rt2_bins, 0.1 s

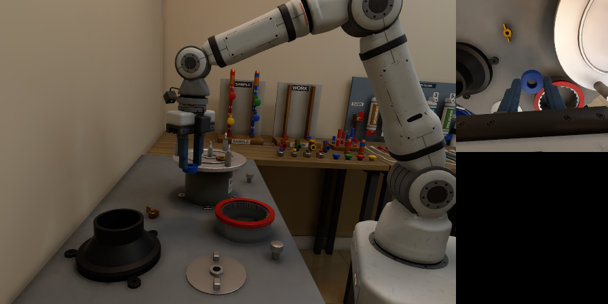R 572 143 973, 0 0 -100, -33 -95 0, 35. Camera 268 748 1175, 32 -91 -25, -94 -34 6

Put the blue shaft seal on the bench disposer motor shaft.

0 130 108 138 128 128 128 255
